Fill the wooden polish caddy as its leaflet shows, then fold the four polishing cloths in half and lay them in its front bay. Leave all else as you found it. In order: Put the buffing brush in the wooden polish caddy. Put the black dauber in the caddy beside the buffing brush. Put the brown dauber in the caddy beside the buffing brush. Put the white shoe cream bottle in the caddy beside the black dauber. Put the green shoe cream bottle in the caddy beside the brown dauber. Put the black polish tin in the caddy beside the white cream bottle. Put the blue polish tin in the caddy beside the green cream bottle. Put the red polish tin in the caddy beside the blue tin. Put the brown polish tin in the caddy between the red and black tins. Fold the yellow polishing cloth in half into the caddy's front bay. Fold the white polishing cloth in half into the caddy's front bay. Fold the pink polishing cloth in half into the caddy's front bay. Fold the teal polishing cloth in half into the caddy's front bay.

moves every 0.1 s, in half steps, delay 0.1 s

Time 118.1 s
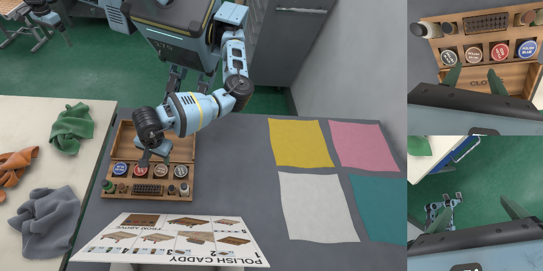C556 R342644469500600501408500539110e340616540 L466666334500600499409500542059e533620373

L498494512500534500500
L498494512501534498500
L497494514501534498500
L496494513500534500500
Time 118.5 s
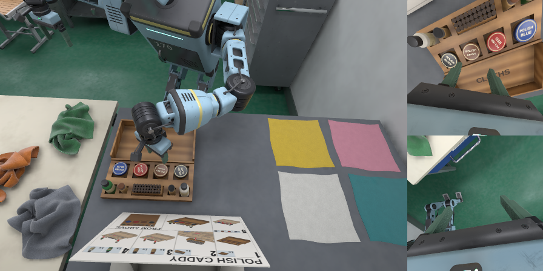C556 R342644469500600501408500539110e340616540 L466665337500600500423501564059e533620373

L498496512500534500500
L498496512500534500500
L498496512500532500497
L497494514500534500500
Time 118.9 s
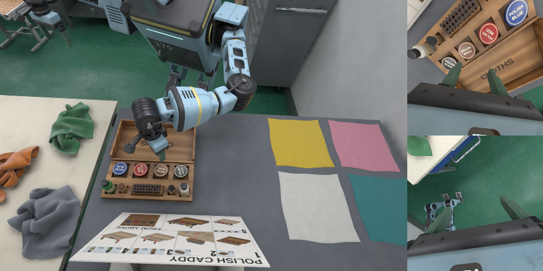C556 R342644469500600501408500539110e340616540 L465664340500600499442501582056e534620373

L497494514500534500500
L498494512500534500500e503490499
L498494512500534500500
L498494512500534500500
